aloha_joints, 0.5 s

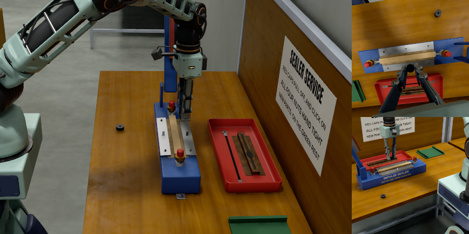R joints 15 43 58 98 -41 63 -131, 486 217 139, 0 0 -100, -13 99 0, 24. Torso joints 383. Base. Camera 324 -1057 806, 9 88 -47, 100 -9 4
[0.262, 0.757, 1.017, 1.714, -0.721, 1.092, -2.284, 0.17, 0.383, 0.000, 0.000, 0.000]

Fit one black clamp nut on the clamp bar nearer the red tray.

[0.270, 0.805, 0.996, 1.723, -0.777, 1.054, -2.366, 0.00, 0.383, 0.000, 0.000, 0.000]
